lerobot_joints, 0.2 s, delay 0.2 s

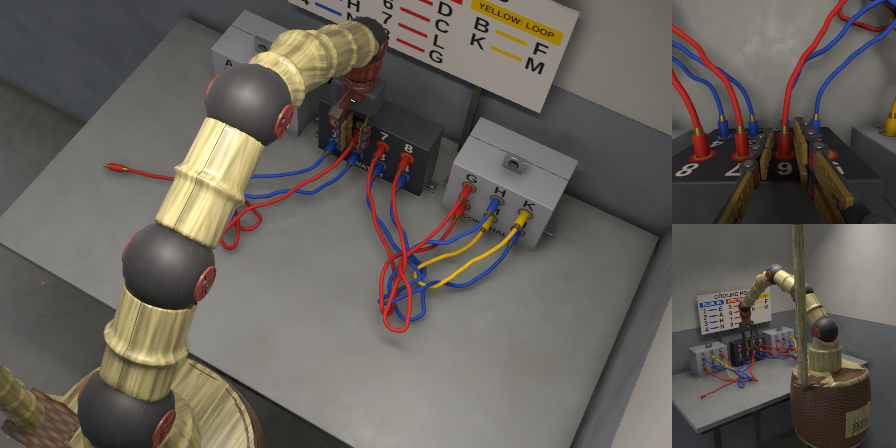R joints -3 42 15 70 0 55 1, 739 34 129, -4 0 -100, -3 100 0, 26. Torso joints 261. Base. Camera -112 -385 1450, 44 23 -87, 50 -86 2
{"j1.pos": -2.7, "j2.pos": 41.9, "j3.pos": 14.9, "j4.pos": 70.1, "j5.pos": 0.1, "j6.pos": 55.2, "j7.pos": 0.8, "grip.pos": 20, "t1.pos": 261.5, "forward.pos": 0.0, "left.pos": 0.0, "turn_left.pos": 0.0}

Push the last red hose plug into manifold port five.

{"j1.pos": -2.7, "j2.pos": 38.8, "j3.pos": 14.6, "j4.pos": 72.0, "j5.pos": 0.1, "j6.pos": 57.3, "j7.pos": 0.8, "grip.pos": 20, "t1.pos": 261.5, "forward.pos": 0.0, "left.pos": 0.0, "turn_left.pos": 0.0}
